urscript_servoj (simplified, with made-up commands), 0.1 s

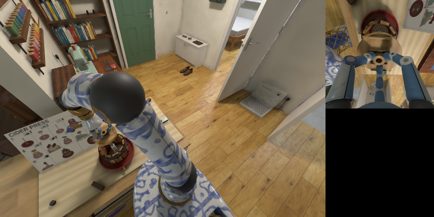R joints -36 21 -10 103 0 59 56, 445 190 297, -2 -7 -100, 87 -50 2, 26, tips 0 -20 146, 15 9 146, -22 12 146. Torso joints 595. Base. Camera 5 109 856, 55 -36 -75, -55 -83 0
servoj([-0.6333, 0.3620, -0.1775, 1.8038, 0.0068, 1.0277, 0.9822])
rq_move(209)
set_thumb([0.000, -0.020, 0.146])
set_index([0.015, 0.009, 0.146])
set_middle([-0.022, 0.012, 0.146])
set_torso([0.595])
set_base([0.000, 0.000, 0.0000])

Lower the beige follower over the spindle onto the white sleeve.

servoj([-0.6421, 0.3739, -0.1723, 1.8162, 0.0054, 1.0115, 0.9906])
rq_move(236)
set_thumb([0.000, -0.005, 0.139])
set_index([0.000, -0.003, 0.137])
set_middle([-0.006, -0.001, 0.137])
